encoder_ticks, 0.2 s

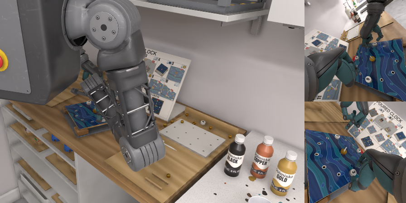R joints -2 17 -41 114 -17 -77 51, 413 -76 942, 0 0 -100, 99 -11 0, 21, tips 17 21 108, 17 69 108, 6 44 65, -10 42 58. L joints 68 25 -90 71 108 -53 -63, 548 27 1001, 0 0 -100, 9 100 0, 0, tips 21 -44 80, 18 -45 124, 7 -44 74, -10 -40 66. Torso joints 622. Base. Camera -503 -438 1522, 88 15 -45, 20 -98 6
2029,2239,1580,3343,1852,1168,2631,21,17,21,108,17,69,108,6,44,65,-10,42,58,2820,2334,1019,2850,3274,1450,1326,0,21,-44,80,18,-45,124,7,-44,74,-10,-40,66,622,0,0,2048

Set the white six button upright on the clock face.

2042,2250,1596,3395,1887,1121,2588,20,16,22,107,17,71,107,6,44,71,-10,42,62,2820,2333,1019,2850,3274,1450,1326,0,21,-44,80,18,-47,124,7,-44,74,-10,-40,67,622,0,0,2048
